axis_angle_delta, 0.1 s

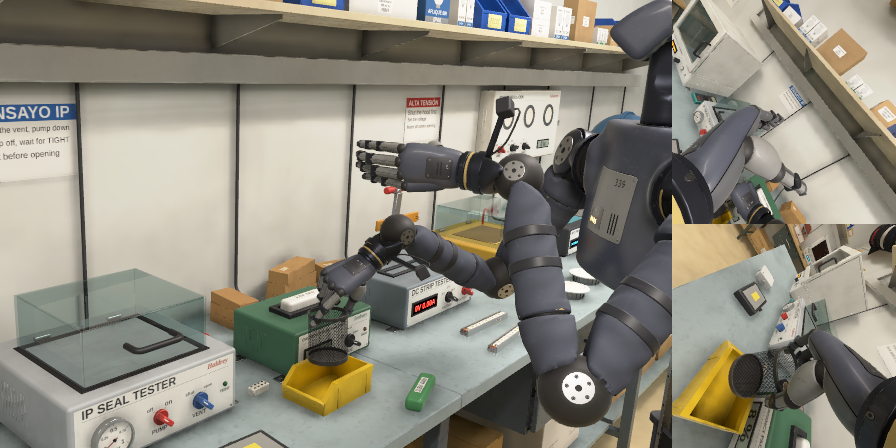R 579 -165 1068, 36 -18 -91, 69 71 14, 52, tips 15 1 125, 15 92 126, 6 45 63, -10 42 56, -22 42 51. L 495 -20 1430, 34 -94 1, -94 -34 -1, 96, tips 15 12 123, 21 -106 124, 4 -106 125, -13 -107 122, -28 -104 102. Camera 678 1099 1568, -8 -97 -23, -100 7 5

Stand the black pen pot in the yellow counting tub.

right position: -0.4 -0.3 -1.6; rotation: 0.56 -0.60 -0.56 0.1; gripper: 3.7; thumb: 0.0 1.4 0.0; index: 0.0 -1.3 0.1; middle: 0.0 0.0 0.0; ring: 0.0 0.0 0.0; little: 0.1 -0.1 0.1
left position: 0.0 0.0 0.0
